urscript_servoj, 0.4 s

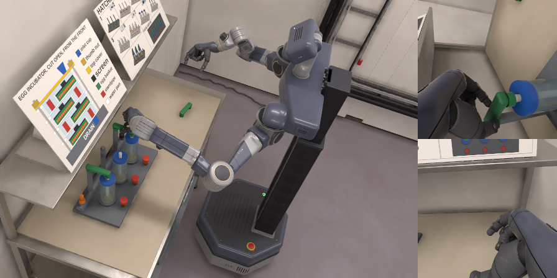R joints 40 68 -50 122 53 -93 86, 472 -80 1113, 18 62 -77, 96 -27 1, 42, tips 15 7 125, 15 87 125, 6 43 74, -10 40 66, -22 39 59. L joints 62 86 -70 66 117 -71 -104, 613 342 1064, 64 -1 -77, 0 100 -1, 12, tips 15 -28 124, 15 -64 126, 7 -45 63, -10 -42 56, -22 -42 51. Torso joints 555. Base. Camera 183 1396 2344, 6 -66 -75, -94 -28 17
servoj([0.7064, 1.1824, -0.8733, 2.1339, 0.9202, -1.6211, 1.5025]) # right
rq_move(142) # right
set_thumb([0.015, 0.007, 0.125]) # right
set_index([0.015, 0.087, 0.125]) # right
set_middle([0.006, 0.043, 0.074]) # right
set_ring([-0.010, 0.040, 0.066]) # right
set_little([-0.022, 0.039, 0.059]) # right
servoj([1.0853, 1.4930, -1.2218, 1.1504, 2.0408, -1.2313, -1.8132]) # left
rq_move(224) # left
set_thumb([0.015, -0.028, 0.124]) # left
set_index([0.015, -0.064, 0.126]) # left
set_middle([0.007, -0.045, 0.063]) # left
set_ring([-0.010, -0.042, 0.056]) # left
set_little([-0.022, -0.042, 0.051]) # left
set_torso([0.555])
set_base([0.000, 0.000, 0.0000])

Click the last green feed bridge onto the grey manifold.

rq_move(143) # right
set_thumb([0.015, 0.008, 0.125]) # right
set_middle([0.006, 0.044, 0.074]) # right
set_ring([-0.010, 0.040, 0.065]) # right
servoj([1.0881, 1.4933, -1.2213, 1.1534, 2.0405, -1.2328, -1.8115]) # left
rq_move(197) # left
set_thumb([0.015, -0.021, 0.124]) # left
set_index([0.015, -0.072, 0.126]) # left
set_middle([0.006, -0.044, 0.069]) # left
set_ring([-0.010, -0.040, 0.060]) # left
set_little([-0.021, -0.040, 0.056]) # left
set_base([0.000, 0.000, 0.0001])
